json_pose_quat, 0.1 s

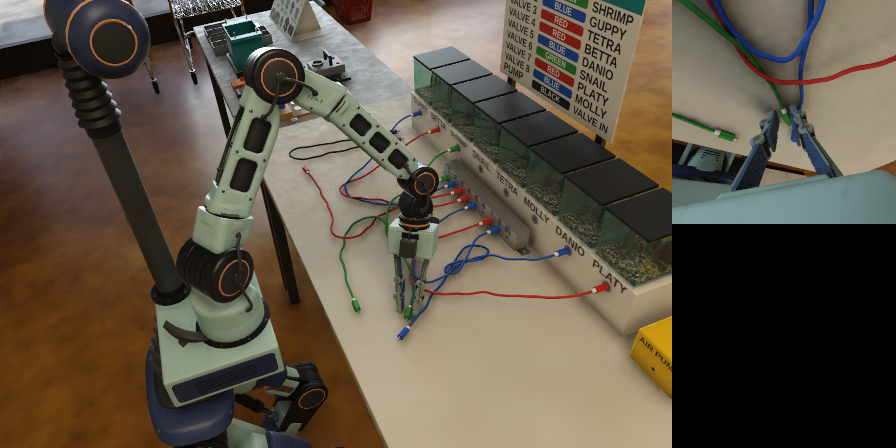R 395 -41 24, -21 -27 -94, 78 -63 0, 21. Base. Camera 75 -794 929, 18 75 -63, 94 -32 -10
{"arm": {"position": [0.395, -0.041, 0.024], "rotation": [0.076, 0.888, 0.425, -0.157], "gripper": 0.021}, "base": [0.000, 0.000, 0.000]}

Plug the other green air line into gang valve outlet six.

{"arm": {"position": [0.396, -0.039, 0.028], "gripper": 0.000}}
